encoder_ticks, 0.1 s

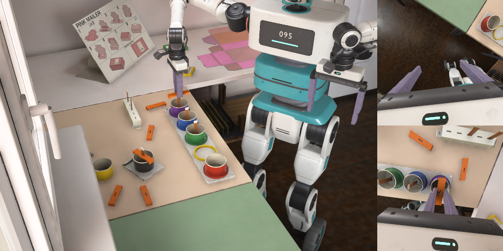R joints 64 107 -78 137 -95 75 68, 244 -409 108, 0 0 -100, -61 -80 0, 21. L joints -25 130 42 119 -54 81 -131, 358 257 298, 0 0 -100, 0 -100 0, 128. Torso joints 383. Base. Camera 1559 535 1079, -67 -46 -58, -55 84 -3
2776,3271,1156,3610,971,2904,2827,21,1768,3522,2521,3407,1432,2973,559,128,383,0,0,2048

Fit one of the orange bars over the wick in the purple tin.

2774,3269,1153,3610,967,2900,2828,12,1768,3522,2521,3407,1432,2973,559,128,383,0,0,2048
